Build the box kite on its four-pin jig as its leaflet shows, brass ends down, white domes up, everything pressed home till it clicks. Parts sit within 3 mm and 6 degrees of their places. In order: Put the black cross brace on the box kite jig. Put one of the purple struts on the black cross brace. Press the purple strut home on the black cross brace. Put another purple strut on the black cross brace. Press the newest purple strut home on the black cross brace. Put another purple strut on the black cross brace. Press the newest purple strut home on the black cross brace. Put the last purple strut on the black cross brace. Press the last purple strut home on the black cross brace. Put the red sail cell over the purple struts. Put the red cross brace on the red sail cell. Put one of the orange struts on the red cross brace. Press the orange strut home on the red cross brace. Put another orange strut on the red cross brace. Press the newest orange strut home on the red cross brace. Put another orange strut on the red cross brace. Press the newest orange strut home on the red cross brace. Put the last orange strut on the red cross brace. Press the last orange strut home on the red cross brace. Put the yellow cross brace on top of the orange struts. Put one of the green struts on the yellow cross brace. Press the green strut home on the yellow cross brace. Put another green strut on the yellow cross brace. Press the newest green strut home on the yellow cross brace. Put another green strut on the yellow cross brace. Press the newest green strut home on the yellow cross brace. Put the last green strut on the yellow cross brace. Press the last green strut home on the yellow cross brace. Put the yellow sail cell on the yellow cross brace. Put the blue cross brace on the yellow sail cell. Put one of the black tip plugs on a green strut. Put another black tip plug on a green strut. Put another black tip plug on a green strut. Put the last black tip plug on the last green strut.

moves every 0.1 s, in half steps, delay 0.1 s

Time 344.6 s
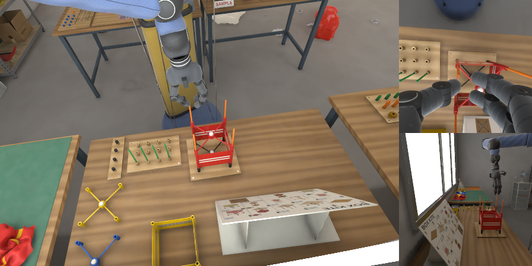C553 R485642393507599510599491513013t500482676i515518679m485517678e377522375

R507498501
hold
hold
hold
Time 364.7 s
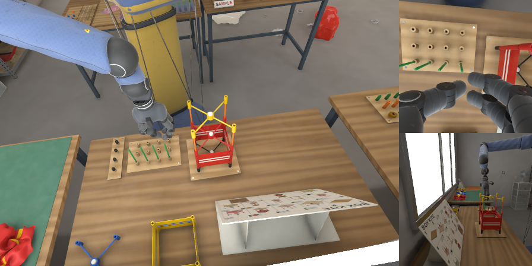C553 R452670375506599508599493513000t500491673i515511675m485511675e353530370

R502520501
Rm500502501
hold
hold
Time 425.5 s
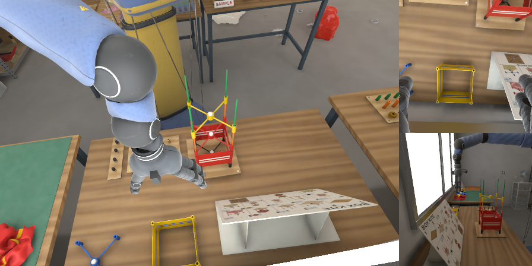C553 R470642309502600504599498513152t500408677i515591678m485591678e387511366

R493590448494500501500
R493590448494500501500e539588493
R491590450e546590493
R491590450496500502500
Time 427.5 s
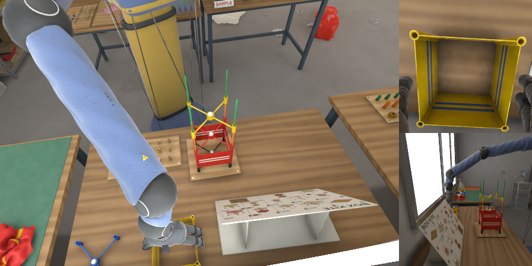C553 R466696287500600500599500513152t500408677i515590678m485591678e413553368

hold
hold
hold
R498498506t500504500i500496500m500496500
Rt500505500i500495500m500495500
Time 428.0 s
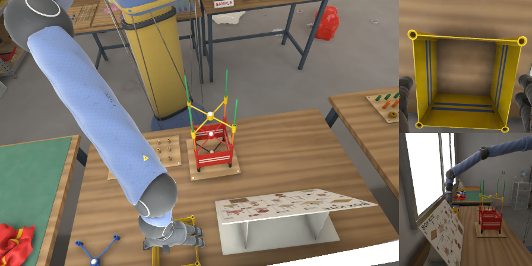C553 R466696287500600500599500513152t500409677i515589678m485589678e412553368

Rm500496500
Rt500503499i500496499m500496499
Rt500503500i500496500m500496500
Rt500503500i500496500m500496500
Rt500503500i500495500m500495500
Rt500503500
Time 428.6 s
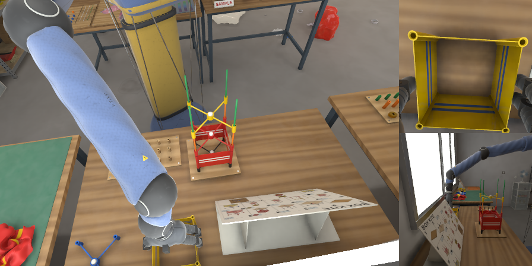C553 R466696287500600500599500513141t500417677i515580678m485580678e412553368

R499496504t500501500i500496500m500496500
R499492504i500499500m500499500
R499476504t500505502i500497501m500497501
R501454506t500510503i500495502m500494502
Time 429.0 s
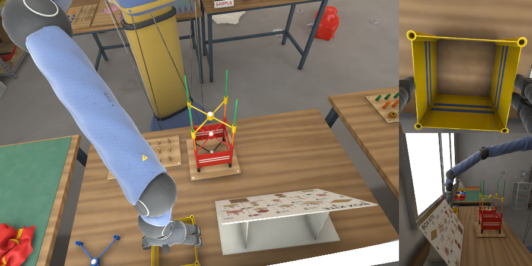C553 R466694287500600500599500513140t500416677i515579678m485579678e411552368

R503428515i500494502
R506408528t500510502i500492502m500492502
R511398537m500491501
R513396541e472436493
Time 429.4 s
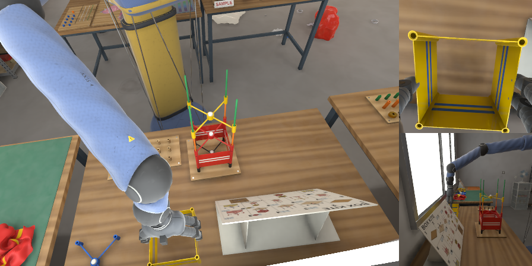C553 R467677291500600499599500513138t500418678i515579679m485579678e400539365

R515396542e478436495
R515396542
R513396541
R513396541e483444502
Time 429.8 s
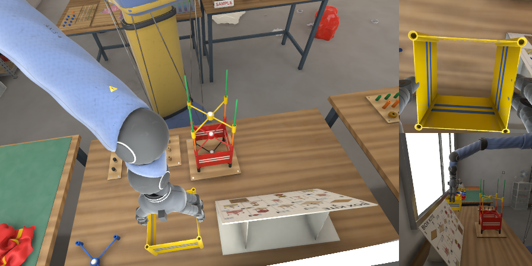C553 R470655300500600498599500513138t500418677i515578679m485578678e392524365

R515396542e489442504
R515396545
R515398548
R518398548
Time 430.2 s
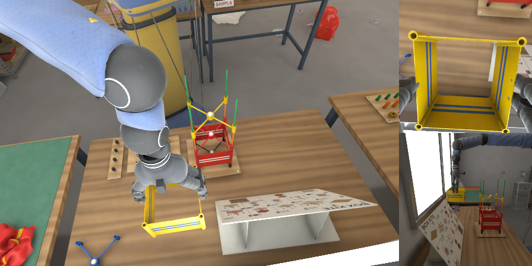C553 R474631310500600498599500513138t500418677i515578679m485578678e386511366

R518398548e499448507
R518398548e504432511
R517398549e509424515
R519398551e508430516
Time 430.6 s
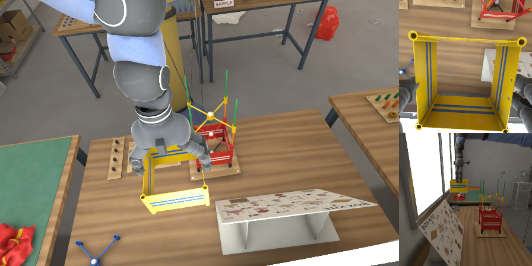C553 R477612318500600498599500513138t500418677i515578679m485578678e383496369

R519398551e511422522
R520402552e511426522
R524410563e509438520
R527422575e514434524
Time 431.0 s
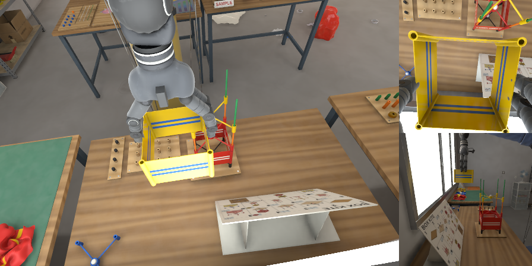C553 R481592329500600498599500513138t500418677i515578679m485578678e383480374

R531444589e517446521
R537462598e516468512
R539478605e516486505
R537490604e519492502
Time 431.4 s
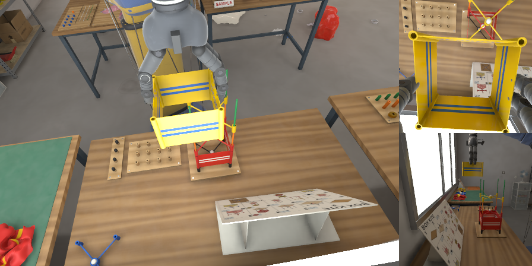C553 R488584349500600498599500513138t500418677i515578679m485578678e385471377

R539492605
R539492605e529490502
R539492605e536466516
R535494597e538464517
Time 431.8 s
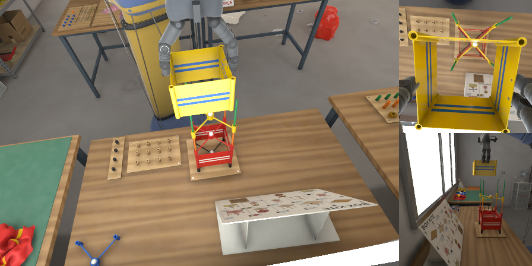C553 R496583371500600498599500513138t500418677i515578679m485578678e391466380

R525506574
R515518542
R506516518
R502506504
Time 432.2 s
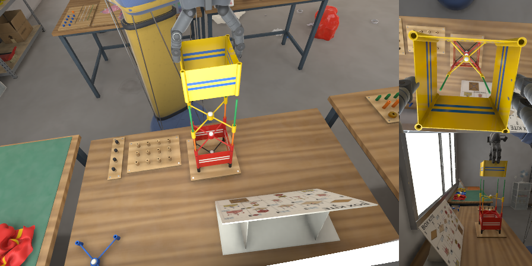C553 R500585381500600499599500513138t500418677i515578679m485578678e396465380

hold
hold
hold
hold
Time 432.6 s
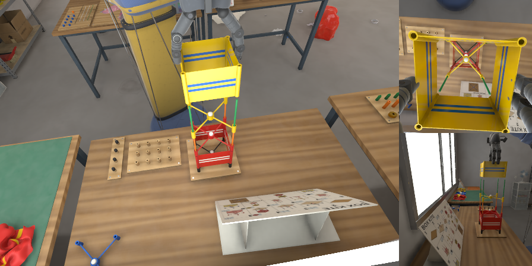C553 R500585381500600499599500513138t500418677i515578679m485578678e396465380

R502500504
R502504504
R502506504
R502506504497500500500
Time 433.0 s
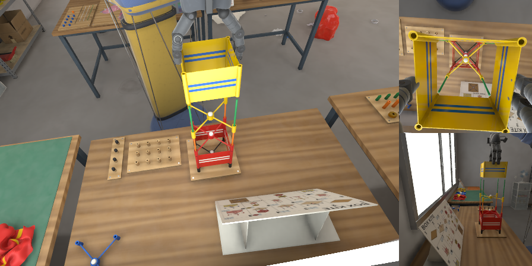C553 R500587381500600500599500513138t500418677i515578679m485578678e396465380

R502506504
R502506504
R502506504i500493501m500490502
R502506504
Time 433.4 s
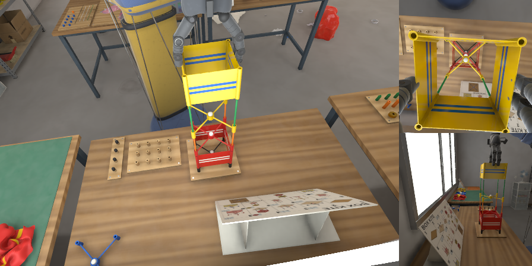C553 R500589381500600498599500513138t500418677i515578679m485578678e397466379

R500508503
R499508504
R501506506
R502506504
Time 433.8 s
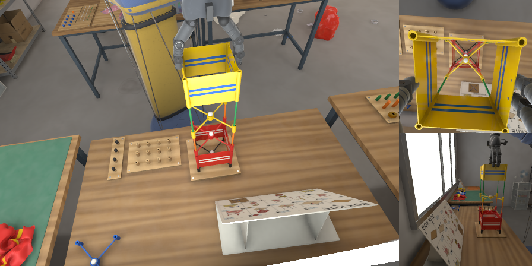C553 R500591381500600498599500513138t500418677i515578678m485578678e397468379

R502504504
R500502503
hold
hold
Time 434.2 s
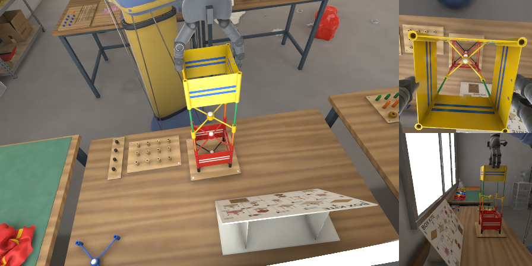C553 R500592381500600498599500513138t500418677i515578678m485578678e398468378

hold
R502514504e502508497
R502534504e509520492
R502548504e508530486
R500552503e507534485
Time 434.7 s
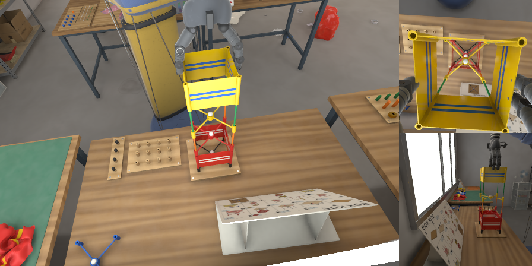C553 R500597381500600499599501513138t500418677i515578678m485578678e399471377

R500552503e507536485
R499552504e508536486
R500552503e508536486
R501552506e508536486
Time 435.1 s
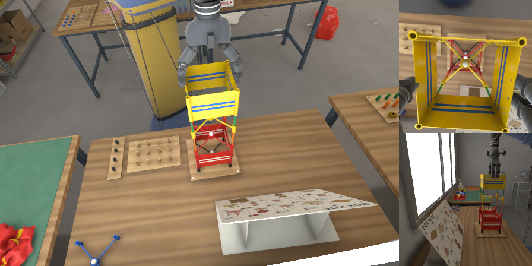C553 R500609381500600499599501513138t500418677i515578678m485578678e402478374

R502546504
R500538503
R500520503
hold
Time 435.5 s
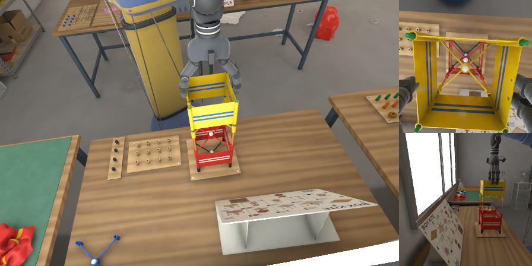C553 R500619381500600499599501513138t500418677i515578678m485578678e404483373

hold
hold
Rt500508501i500494501m500491502
Rt500503501i500497501m500496501
